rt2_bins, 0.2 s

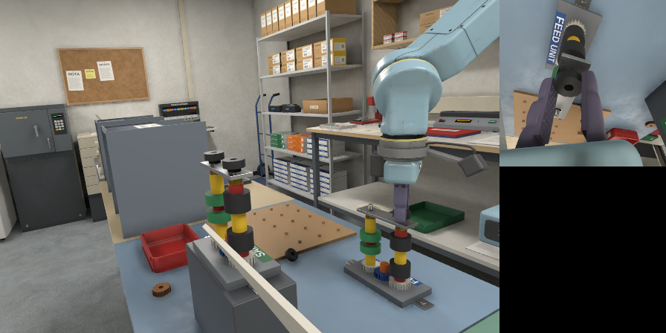R 566 -14 145, 1 -1 -100, 84 54 0, 25. Camera 981 324 344, -42 -88 -22, -89 45 -8

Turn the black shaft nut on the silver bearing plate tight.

0 129 124 128 129 127 44 199
